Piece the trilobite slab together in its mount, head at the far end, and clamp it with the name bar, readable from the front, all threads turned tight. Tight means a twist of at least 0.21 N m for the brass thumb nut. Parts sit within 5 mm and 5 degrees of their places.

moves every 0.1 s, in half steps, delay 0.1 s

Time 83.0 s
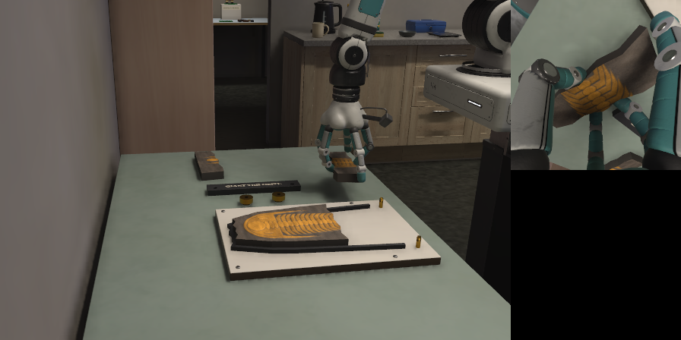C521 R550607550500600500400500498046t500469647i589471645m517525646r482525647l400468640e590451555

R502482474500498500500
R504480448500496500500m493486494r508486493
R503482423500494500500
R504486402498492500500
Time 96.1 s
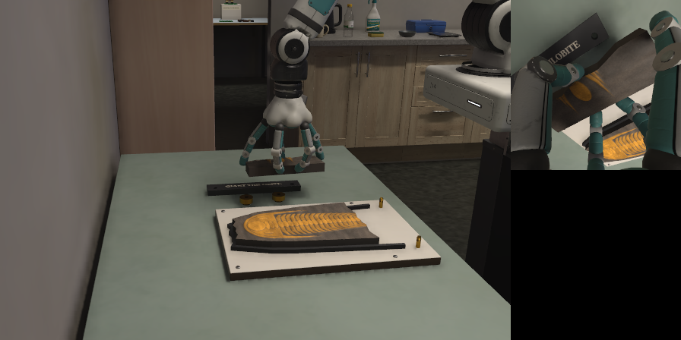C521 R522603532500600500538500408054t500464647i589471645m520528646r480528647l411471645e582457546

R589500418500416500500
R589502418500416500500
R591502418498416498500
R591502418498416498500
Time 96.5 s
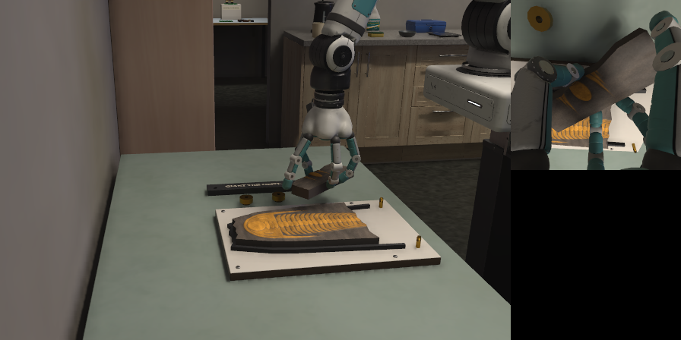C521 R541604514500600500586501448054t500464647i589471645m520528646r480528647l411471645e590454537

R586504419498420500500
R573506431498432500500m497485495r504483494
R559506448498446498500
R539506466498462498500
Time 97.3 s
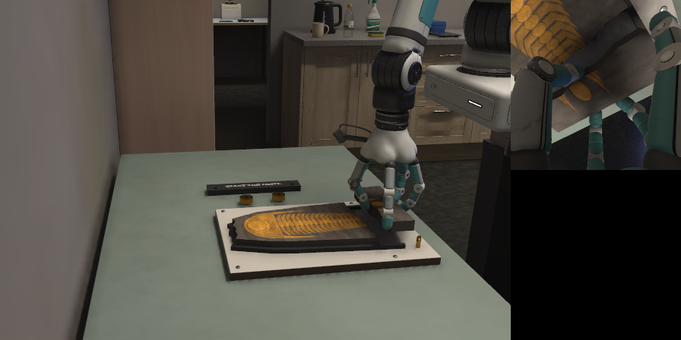C521 R562607493500600500599500516054t500464647i589471645m520528646r480528647l411471645e597455527

hold
hold
Rt500520491m497485495r503483494
hold
R501496504
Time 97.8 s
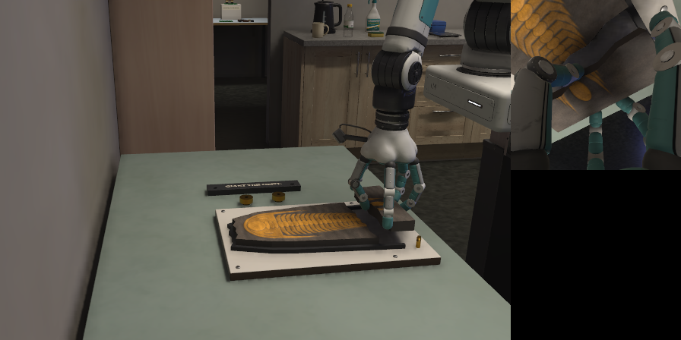C521 R562607493500600500599500516054t500464647i589471645m520528646r479528647l411471645e597455527

hold
hold
hold
R502512502
R502526502m499485495r503483494
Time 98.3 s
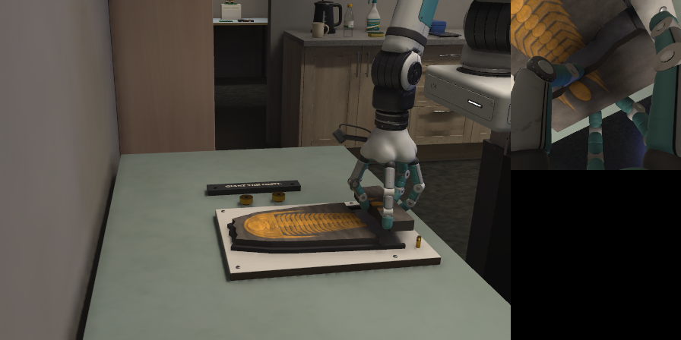C521 R562607493500600500599500516054t500464647i589471645m520528646r479528647l411471645e596455526

R502528502
R502520502
R501512504498498502500
R502508502t500516494m497491497r502488496
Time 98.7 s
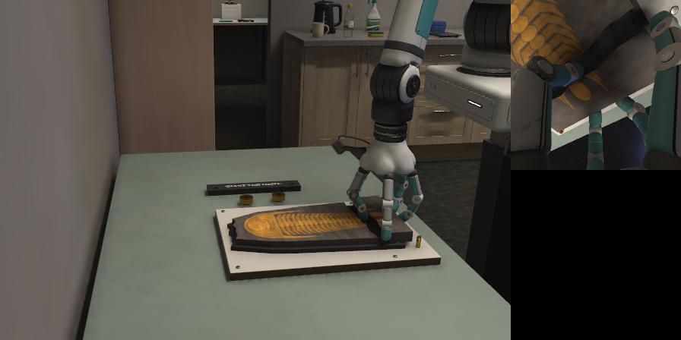C521 R562614493500600500599500516054t500464647i589471645m520527646r479527647l411471645e593458523

R502504502500500500500t500506498m500496499r501496499
Rt500499500m501500500r499500500
Rm501500500
R502494502t500499500m501500500r499500500
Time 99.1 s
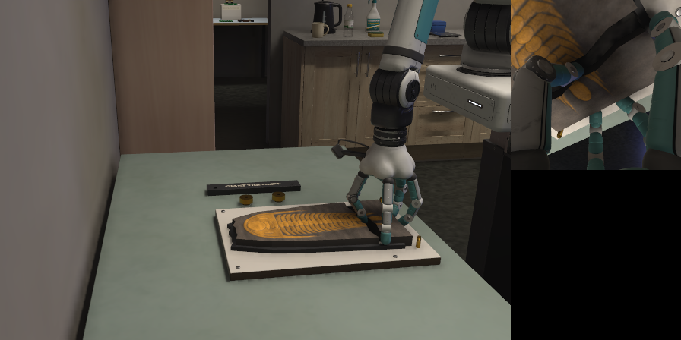C521 R562615493500600500599500516056t500462647i589471645m521529647r479529647l411471645e592459523

R502486502m501500500r499500500
R503480503t500498500m502502500r498502500
R509478504t500497499m503503499r497503499
R521480505t500497499
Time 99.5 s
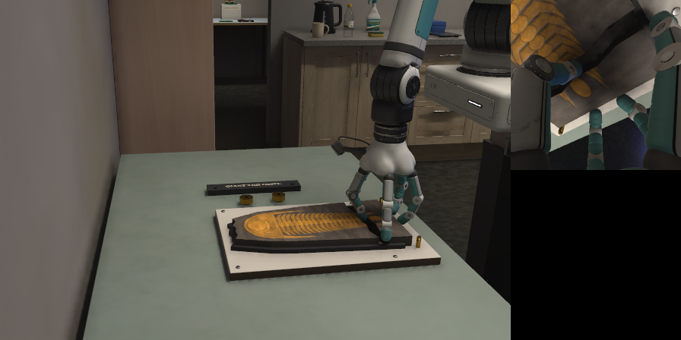C521 R562612493500600500599500516060t500460647i589471645m522530647r478530647l411471645e594457524

R545484508t500499500i510497495m501502500r499502500l490497495
R569492514t500501500i513496492l485495491
R578502516i516495489l482494488
R573510513i515495489l486495489
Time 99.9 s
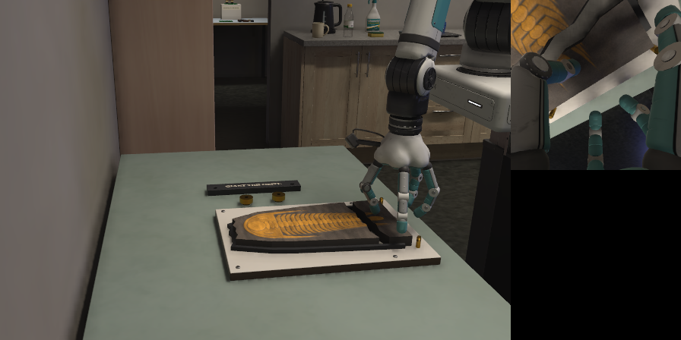C521 R573610495500600500599500516065t500459647i598468640m524532646r476532647l401468640e601453525

R547518509i512496491l490497492
R521522505i507498495l494498495
R498516502i503499497l496499497
R485508501
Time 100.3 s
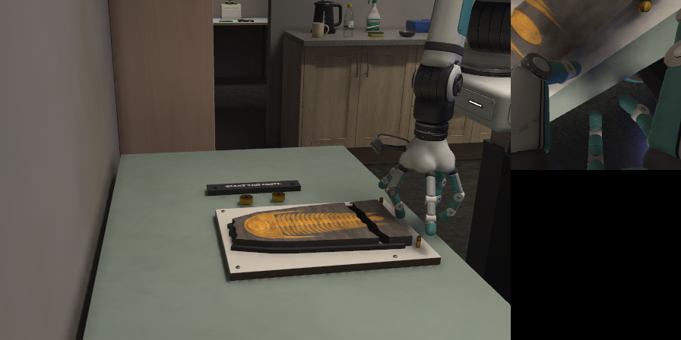C521 R581614496500600500599500516065t500459647i612464630m524532646r476532647l389464630e601455522

R478502499
R474500496i503499497
R476498497
R480498497t500496501
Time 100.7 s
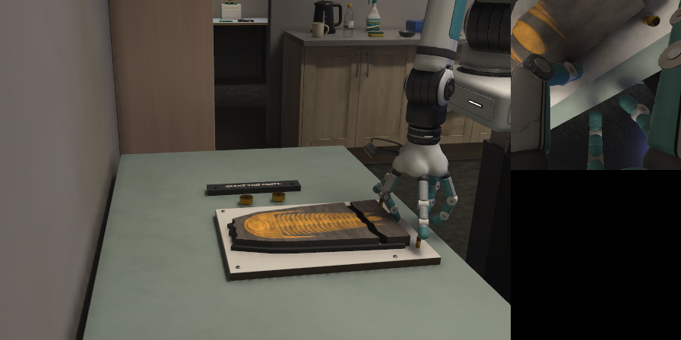C521 R577614496500600500599500516062t500463646i610464632m523532646r476532647l387463629e599456522

hold
Rt500495501
R498500500t500494501
Rt500495501
